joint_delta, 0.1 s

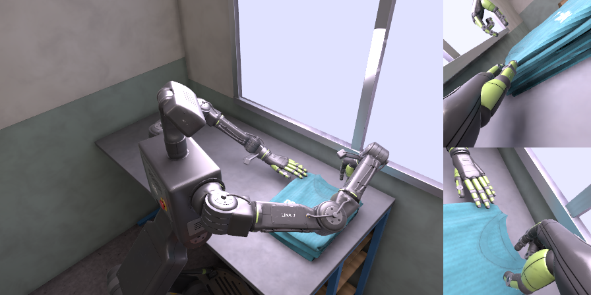R joints 73 28 -51 56 86 -85 -33, 598 -176 148, -22 2 -98, 53 84 -10, 24, tips 15 20 124, 15 74 125, 7 43 75, -10 40 66, -22 39 60. L joints 78 41 -115 87 19 13 55, 523 71 5, 20 -40 -89, -39 80 -45, 28, tips 55 -104 75, 27 -141 99, 4 -151 105, -18 -144 98, -39 -121 88. Torso joints 379. Base. Camera -224 -801 1061, 36 72 -60, 87 -50 -7

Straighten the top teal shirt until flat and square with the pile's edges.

R500500500501500500500499t500500500i500500500m500500500r500500500l500500500 L537506480524502492520502t500500500i500498498m500498498r500500500l500498497 B500500500
